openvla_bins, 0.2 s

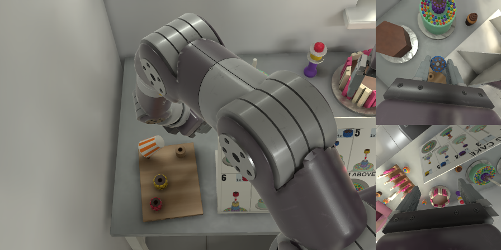R 365 -58 815, 4 49 87, -95 -26 19, 94. L 28 -11 993, 42 13 90, 62 68 -39, 40. Base. Camera 1004, -3 -48 -87

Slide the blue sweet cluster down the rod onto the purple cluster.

128 128 128 128 128 128 255 140 93 117 127 126 124 104 128 128 128
